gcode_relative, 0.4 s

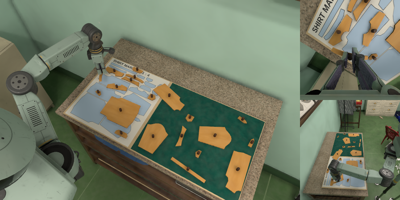R 717 291 84, -1 0 -100, -71 -71 0, 11. Base. Camera 209 -412 1042, 44 33 -84, 59 -81 -2

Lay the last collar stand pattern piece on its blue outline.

G91 G1 X58.2 Y-9.1 Z-0.8 A-0.1 B-0.2 C39.7 S0.0
